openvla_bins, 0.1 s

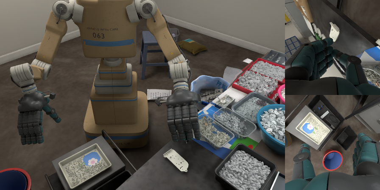R -448 151 1030, 23 92 31, -24 36 -90, 156, tips 0 -96 181, 43 93 184, 14 93 184, -14 93 184, -43 93 184. L 169 153 858, 5 95 -32, 35 28 89, 0, tips 0 9 178, 43 -9 182, 14 -9 182, -14 -9 182, -43 -9 182. Camera 1457, 0 -78 -63

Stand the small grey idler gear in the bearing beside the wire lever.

128 128 128 128 128 128 255 128 128 128 128 128 128 128 128 128 128 128 128 128 128 128 128 128 128 127 123 129 0 128 128 128 128 128 128 128 128 128 128 128 128 128 128 128
